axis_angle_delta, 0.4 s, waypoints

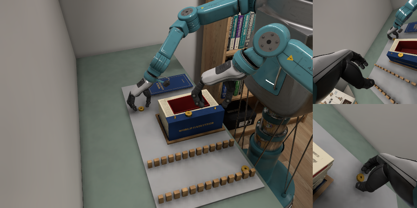R 623 -157 31, 0 0 -100, 100 0 0, 40, tips 15 20 125, 24 74 126, 6 75 125. L 482 229 311, 0 0 -100, -90 43 0, 46, tips 15 -16 124, 24 -77 125, 7 -77 125. Base. Camera 756 698 748, -18 -75 -64, -96 28 -5

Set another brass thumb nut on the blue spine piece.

right position: 0.0 -0.1 -0.7; rotation: -0.46 -0.65 -0.60 0.6; gripper: 3.9; thumb: 0.0 0.0 0.0; index: 0.0 0.0 0.0
left position: 0.0 0.0 0.0; rotation: 0.13 -0.06 -0.99 0.4; gripper: 4.6; thumb: 0.0 0.0 0.0; index: 0.0 0.0 0.0; middle: 0.0 -0.1 0.0
base: 0.0 0.0 0.0
